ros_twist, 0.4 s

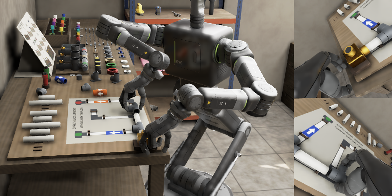R 442 -2 903, 0 0 -100, 78 -63 0, 37, tips 15 18 124, 23 69 125, 7 73 126, -10 43 56, -22 42 51. L 614 272 885, 0 0 -100, -78 63 0, 44, tips 15 -17 124, 24 -76 125, 7 -76 125, -10 -40 66, -21 -39 60. Base. Camera 1534 1038 1571, -69 -61 -38, -67 74 2

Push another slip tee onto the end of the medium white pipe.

right_twist: {linear: {x: 0.000, y: -0.002, z: -0.007}, angular: {x: -0.01, y: 0.01, z: -0.02}}
right_gripper: {position: 0.023}
right_thumb: {thumb_x: -0.003, thumb_y: -0.002, thumb_z: 0.002}
right_index: {index_x: 0.000, index_y: 0.000, index_z: 0.001}
right_middle: {middle_x: 0.000, middle_y: 0.000, middle_z: 0.002}
right_ring: {ring_x: 0.000, ring_y: 0.000, ring_z: 0.000}
right_little: {little_x: 0.000, little_y: 0.000, little_z: 0.000}
left_twist: {linear: {x: 0.000, y: 0.000, z: 0.000}, angular: {x: 0.00, y: 0.00, z: 0.00}}
left_gripper: {position: 0.044}
left_thumb: {thumb_x: 0.000, thumb_y: 0.000, thumb_z: 0.000}
left_index: {index_x: 0.000, index_y: 0.000, index_z: 0.000}
left_middle: {middle_x: 0.000, middle_y: 0.000, middle_z: 0.000}
left_ring: {ring_x: 0.000, ring_y: 0.000, ring_z: 0.000}
left_little: {little_x: 0.000, little_y: 0.000, little_z: 0.000}
cmd_vel: {linear: {x: 0.000, y: 0.000}, angular: {z: 0.000}}
